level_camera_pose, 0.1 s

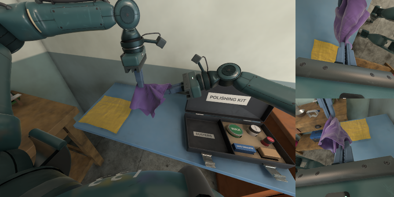R 76 263 348, -88 44 17, 19 0 98, 2. L -26 224 342, 13 99 -2, -18 1 -98, 3. Base. Head 20 41. Camera 531, 0 66 75, 100 0 0
R519566337412544517519500598002 L493556336513599498482501402003 B500500500 E500500

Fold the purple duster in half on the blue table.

R518559336416551516519500598000 L491559336528596495482500402000 E499500
